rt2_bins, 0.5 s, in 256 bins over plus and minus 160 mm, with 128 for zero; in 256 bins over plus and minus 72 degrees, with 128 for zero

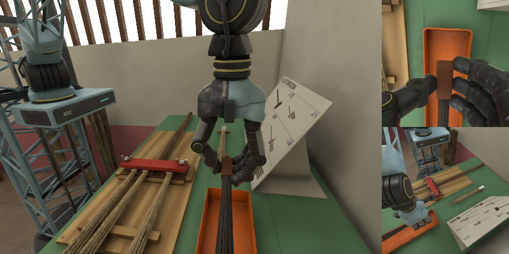R 809 -241 156, -2 2 -100, 100 8 -2, 17, tips 0 -22 175, 30 17 178, 0 18 178, -30 16 178. Base. Camera 843 -561 377, -29 87 -39, 95 29 -6

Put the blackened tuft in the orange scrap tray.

0 128 128 86 127 128 129 252 128 128 128 128 128 128 128 128 128 128 128 128 128 128 128
